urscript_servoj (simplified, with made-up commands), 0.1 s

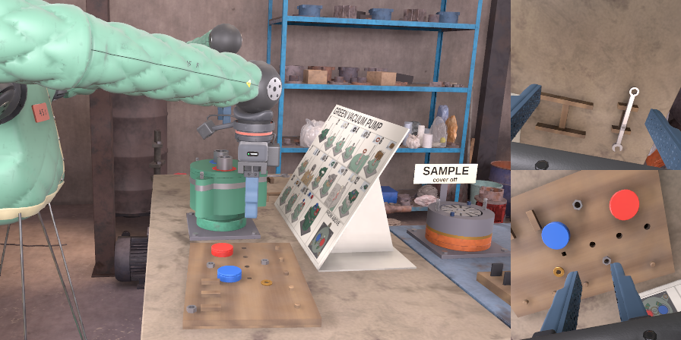R joints -43 107 42 122 99 -81 50, 610 -445 123, 0 1 -100, 13 99 1, 32. L joints 99 46 -84 126 -79 96 -96, 592 119 207, 0 0 -100, -6 100 0, 110. Torso joints 547. Camera 508 -1324 389, 12 97 -22, 99 -11 3
right: servoj([-0.7556, 1.8653, 0.7255, 2.1305, 1.7230, -1.4052, 0.8746])
right: rq_move(182)
left: servoj([1.7211, 0.8008, -1.4738, 2.1961, -1.3746, 1.6727, -1.6725])
left: rq_move(0)
set_torso([0.547])

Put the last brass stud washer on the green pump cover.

right: servoj([-0.8027, 1.8227, 0.7145, 2.0671, 1.6717, -1.3955, 0.7192])
left: servoj([1.7216, 0.8013, -1.4735, 2.1954, -1.3736, 1.6732, -1.6734])
